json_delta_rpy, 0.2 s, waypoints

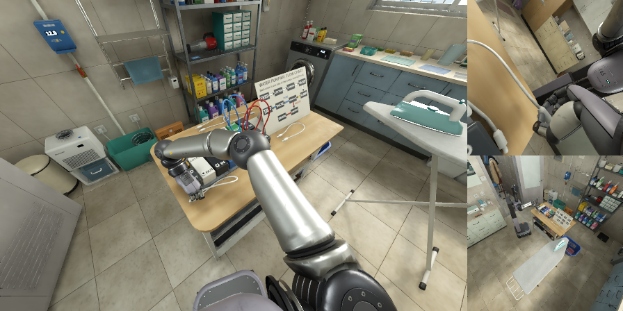R 426 19 847, -11 2 -99, -87 -48 9, 3, tips 14 27 90, 15 48 92, 6 38 53, -8 36 47. Base. Head -18 48. Camera 126 -25 1375, 64 -21 -74, -31 -95 0

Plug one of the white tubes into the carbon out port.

{"arm": {"position": {"x": 5.4, "y": -2.4, "z": 32.4}, "rotation": {"roll": -6.1, "pitch": -1.2, "yaw": 10.0}, "grip": 0.00, "thumb": {"thumb_x": 2.2, "thumb_y": 17.3, "thumb_z": -10.0}, "index": {"index_x": 4.0, "index_y": -15.9, "index_z": -10.9}, "middle": {"middle_x": 0.0, "middle_y": 0.2, "middle_z": 0.5}, "ring": {"ring_x": 0.0, "ring_y": -0.4, "ring_z": 0.3}}, "base": {"forward": 0.0, "left": -0.1, "turn_left": 0.0}, "head": {"pan": -0.1, "tilt": 0.0}}
